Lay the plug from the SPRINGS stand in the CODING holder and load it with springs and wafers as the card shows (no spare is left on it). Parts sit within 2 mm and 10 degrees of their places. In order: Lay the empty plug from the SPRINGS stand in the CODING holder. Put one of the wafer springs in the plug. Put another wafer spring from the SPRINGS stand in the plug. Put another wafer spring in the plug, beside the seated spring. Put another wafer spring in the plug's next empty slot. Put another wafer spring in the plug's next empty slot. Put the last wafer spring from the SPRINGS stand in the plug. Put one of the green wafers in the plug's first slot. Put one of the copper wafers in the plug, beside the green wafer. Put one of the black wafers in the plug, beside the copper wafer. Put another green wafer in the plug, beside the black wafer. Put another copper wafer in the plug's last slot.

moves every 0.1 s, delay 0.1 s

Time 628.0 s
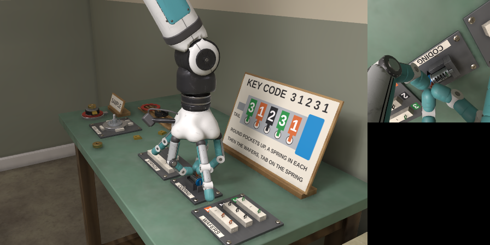C521 R505595421499600499586501551007t500489632i613463629m507509632r493510633l387463629e451451395

R496501507
R498501503
R500501500
Rm499500500
hold
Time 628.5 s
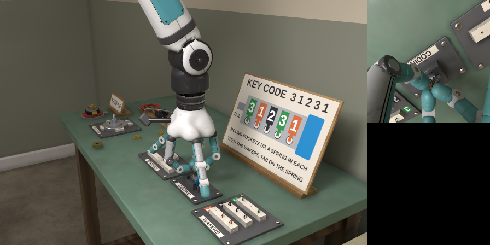C521 R504596424501600500586499551007t500489632i613463629m507509633r493509633l387463629e450450398

hold
R500500499
R500502499
R500503498
R499503499
hold
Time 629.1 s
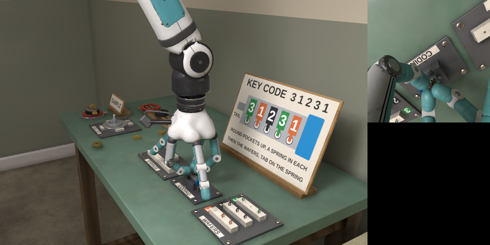C521 R504597424501600500586499551007t500489632i613463629m507509633r493509633l387463629e450451398

hold
R498500501
R498500502
hold
R499499500
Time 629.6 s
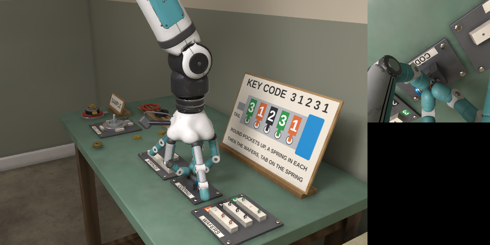C521 R504598425501600500586499551007t500489632i613463629m507509633r493509633l387463629e450452398

R499499499
R500498498
R501498498
R501498499
hold
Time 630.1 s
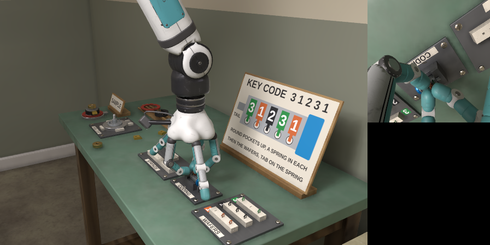C521 R504597424501600500586499551007t500489632i613463629m507509633r493509633l387463629e450452398

R500499499
hold
hold
hold
R500500499
